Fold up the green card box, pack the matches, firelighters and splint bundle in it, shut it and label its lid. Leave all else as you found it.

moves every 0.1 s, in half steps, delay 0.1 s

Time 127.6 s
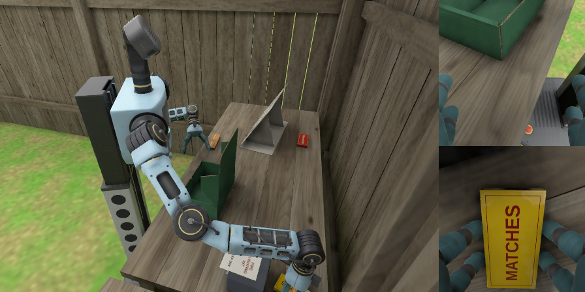C533 R553697347499600500561500579053t519466631i519535631m481534631r481464631e478632359 L467682518511558419401500486111t519566631i519434631m481434631r481566631e387652546

Rr500505500
Rt500504499i500494499m500494499r500505499
R496498501t500509499i500486498m500486498r500512498
Rt500514497i500478495m500478495r500520495
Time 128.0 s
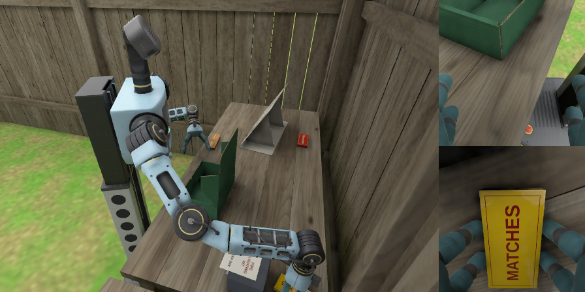C533 R553697347499600500561500579053t519466631i519535631m481535631r481467631e478632359 L467682518511558419401500486111t519566631i519434631m481434631r481566631e387652546

Rr500521495
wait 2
R498494500m500480496 L498498502
R498484500e500486498 L498488502e500490500
R498470500e500472498 L498474502e500474500
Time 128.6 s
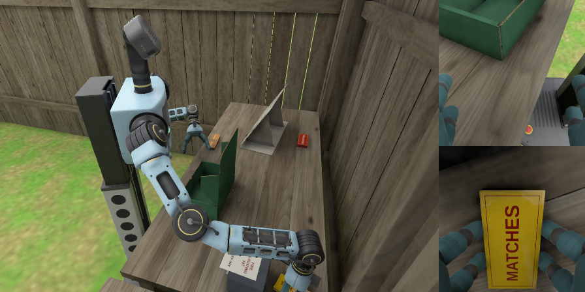C533 R553697347499600500561500579048t519468630i519533631m481533631r481468631e478632359 L467682518511558419401500486111t519566631i519434631m481434631r481566631e387652546

R498454502e500456498 L498456500e502458500
R498440502e498446498 L498442500e502448502
R498432502e498442498 L498434500e502444502
R498432502e498442498 L498434502e502444502
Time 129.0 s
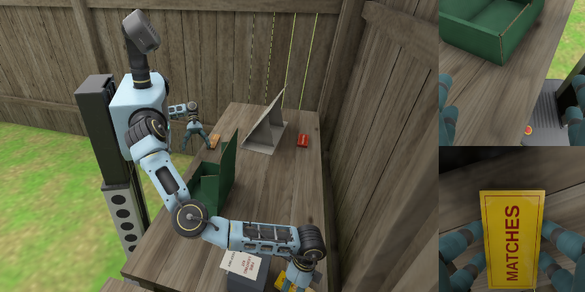C533 R552690347499600500561500579048t519468630i519533631m481533631r481468631e478626358 L467676518511558419401500486111t519566631i519434631m481434631r481566631e387647546

R498438502e500444500 L498440502e502444500
R498440500e500442500 L498442502e502444500
R498440500e500442500 L498442502e502444500
R498444500e500444500 L498446502e500444500
